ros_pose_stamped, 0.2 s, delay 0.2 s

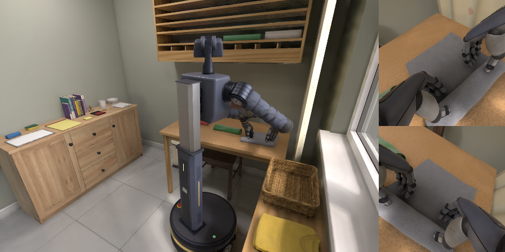R 551 -180 73, -39 9 -92, 85 42 -32, 31, tips 15 23 125, 22 68 126, 4 70 126, -13 70 122, -29 70 110. L 504 -54 71, -28 -31 -91, -95 -7 32, 31, tips 15 -24 125, 21 -70 126, 4 -69 126, -13 -69 122, -29 -72 110. Base. Camera -808 -811 788, 60 70 -39, 75 -66 -3
right_pose: {position: {x: 0.5507, y: -0.1796, z: 0.0726}, orientation: {x: -0.534, y: -0.820, z: 0.073, w: 0.192}}
right_gripper: {position: 0.0306}
right_thumb: {thumb_x: 0.0150, thumb_y: 0.0234, thumb_z: 0.1246}
right_index: {index_x: 0.0215, index_y: 0.0675, index_z: 0.1264}
right_middle: {middle_x: 0.0040, middle_y: 0.0705, middle_z: 0.1258}
right_ring: {ring_x: -0.0135, ring_y: 0.0701, ring_z: 0.1225}
right_little: {little_x: -0.0287, little_y: 0.0704, little_z: 0.1101}
left_pose: {position: {x: 0.5036, y: -0.0544, z: 0.0711}, orientation: {x: 0.730, y: -0.649, z: -0.002, w: 0.215}}
left_gripper: {position: 0.0307}
left_thumb: {thumb_x: 0.0149, thumb_y: -0.0237, thumb_z: 0.1248}
left_index: {index_x: 0.0208, index_y: -0.0695, index_z: 0.1261}
left_middle: {middle_x: 0.0040, middle_y: -0.0694, middle_z: 0.1258}
left_ring: {ring_x: -0.0134, ring_y: -0.0695, ring_z: 0.1222}
left_little: {little_x: -0.0293, little_y: -0.0723, little_z: 0.1100}
base: {forward: 0.0000, left: 0.0000, turn_left: 0.000}

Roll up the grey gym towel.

right_pose: {position: {x: 0.5570, y: -0.1768, z: 0.0752}, orientation: {x: -0.532, y: -0.837, z: -0.004, w: 0.130}}
right_gripper: {position: 0.0401}
right_thumb: {thumb_x: 0.0150, thumb_y: 0.0190, thumb_z: 0.1245}
right_index: {index_x: 0.0206, index_y: 0.0742, index_z: 0.1258}
right_middle: {middle_x: 0.0044, middle_y: 0.0739, middle_z: 0.1258}
right_ring: {ring_x: -0.0127, ring_y: 0.0746, ring_z: 0.1217}
right_little: {little_x: -0.0278, little_y: 0.0765, little_z: 0.1091}
left_pose: {position: {x: 0.5113, y: -0.0543, z: 0.0741}, orientation: {x: 0.733, y: -0.666, z: 0.047, w: 0.128}}
left_gripper: {position: 0.0410}
left_thumb: {thumb_x: 0.0147, thumb_y: -0.0183, thumb_z: 0.1245}
left_index: {index_x: 0.0208, index_y: -0.0738, index_z: 0.1257}
left_middle: {middle_x: 0.0042, middle_y: -0.0745, middle_z: 0.1256}
left_ring: {ring_x: -0.0125, ring_y: -0.0746, ring_z: 0.1214}
left_little: {little_x: -0.0274, little_y: -0.0761, little_z: 0.1093}
